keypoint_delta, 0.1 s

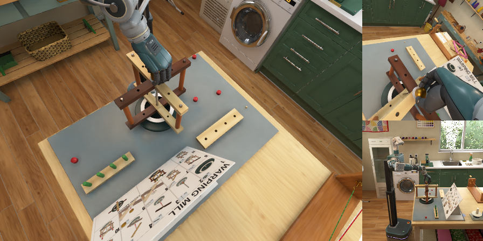R -42 453 372, -15 99 8, 88 17 -44, 23, tips 15 27 124, 21 65 125, 4 66 125, -12 61 122, -27 64 110. Base. Camera 726, 8 91 41, 100 -9 0

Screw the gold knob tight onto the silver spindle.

R497500491530501515491497510t502518495i499493498m501496499r500500500l500500500 B500500500
